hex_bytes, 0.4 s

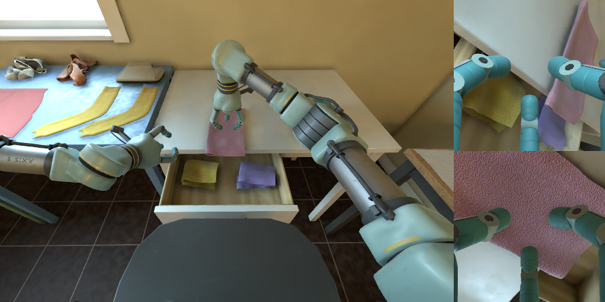R 2 428 504, -1 99 12, 2 12 -99, 40, tips 0 -28 146, 24 14 146, -24 14 146. L -188 420 393, 25 57 79, 16 -82 54, 39, tips 0 28 147, 24 -14 147, -24 -14 147. Base. Head 0 49. Camera 1294, 0 75 66, 100 0 0

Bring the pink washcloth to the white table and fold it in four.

8CB976760A8C791747BAA8007EC80B81C80D8107E780E810691811868800800800B89800800800800800800800800800800800800800800
